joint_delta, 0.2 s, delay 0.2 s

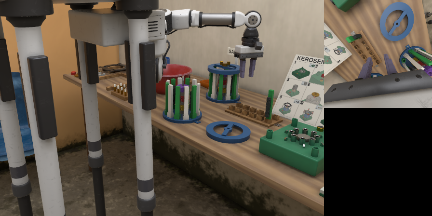R joints -48 107 87 99 73 91 57, 744 -25 219, -1 0 -100, -95 31 1, 34. Torso joints 645. Base. Camera -345 -803 558, 59 73 -35, 78 -63 0

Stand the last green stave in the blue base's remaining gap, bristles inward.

R651488556359512481347500
